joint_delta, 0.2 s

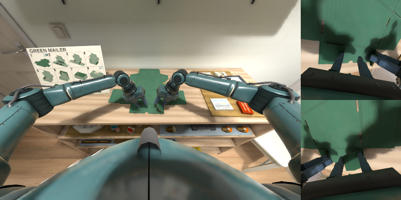R joints 70 32 -86 89 88 -65 51, 484 -60 37, -1 39 -92, 2 -92 -39, 42. L joints 68 31 -84 90 85 -65 55, 477 44 38, -1 -40 -92, -1 -92 40, 42. Torso joints 438. Base. Head -1 50. Camera 108 -1 512, 65 -1 -76, -1 -100 0

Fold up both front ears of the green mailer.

R486493500483504512480499 L485496502487500518485500 T501 B500500500
